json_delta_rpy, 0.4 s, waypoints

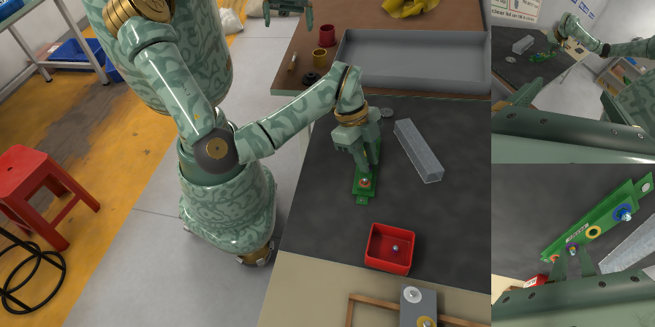R 510 -337 38, 28 -25 -93, 67 74 0, 22. L 334 48 199, 7 -96 -28, -94 -15 31, 110. Base. Camera 398 -884 682, -20 64 -74, 98 10 -18

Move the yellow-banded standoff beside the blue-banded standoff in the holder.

{"right": {"position": {"x": 0.0, "y": 0.3, "z": 0.1}, "grip": 0.05}, "base": {"forward": 0.1, "left": -0.1, "turn_left": 0.0}}
